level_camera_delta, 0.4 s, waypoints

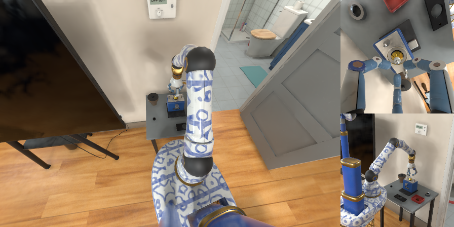R 44 625 608, 0 100 1, -79 0 -61, 30, tips 0 -24 132, 20 11 132, -20 12 133. Base. Camera 1476, 0 83 56, 100 0 0

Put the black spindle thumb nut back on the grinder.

R500476500500500500500t500500500i500500500m500500500 B500500500
